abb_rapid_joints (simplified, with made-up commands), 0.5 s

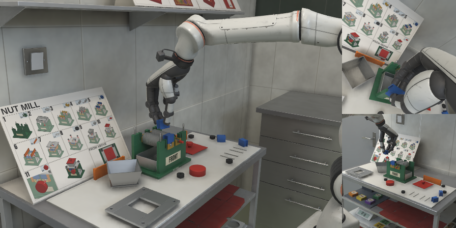R joints -23 0 96 -35 66 14, 589 188 218, -9 0 -100, 99 -7 -9, 16, tips 22 49 176, 33 86 178, 9 85 178, -14 60 80, -31 59 72. Torso joints 408. Base. Camera -190 907 530, 69 -67 -27, -69 -72 2
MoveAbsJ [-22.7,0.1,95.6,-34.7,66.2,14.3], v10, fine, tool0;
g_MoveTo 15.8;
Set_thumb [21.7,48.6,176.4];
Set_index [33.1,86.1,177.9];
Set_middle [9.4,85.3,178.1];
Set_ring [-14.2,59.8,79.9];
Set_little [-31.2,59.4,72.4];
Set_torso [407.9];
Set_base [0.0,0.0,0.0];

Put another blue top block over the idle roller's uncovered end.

MoveAbsJ [-12.2,21.3,71.1,-20.7,67.8,-13.6], v300, fine, tool0;
g_MoveTo 0.9;
Set_thumb [23.2,66.4,171.0];
Set_index [32.6,78.1,175.7];
Set_middle [8.8,75.7,174.2];
Set_ring [-14.3,60.4,79.4];
Set_little [-30.3,58.8,72.2];
Set_base [-0.1,-0.3,0.0];
